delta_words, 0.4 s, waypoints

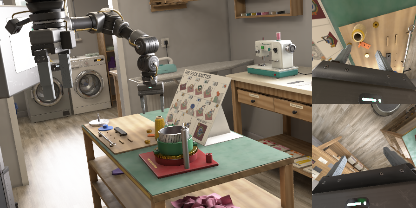R -215 130 821, 0 100 0, 8 0 100, 110. L -55 418 1747, 0 100 0, -100 0 6, 72. Base. Camera 557, -2 22 98, 99 10 0

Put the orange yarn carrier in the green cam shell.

R right 1 down 1 L left 8 down 72 away 31 cw 13 B500500500
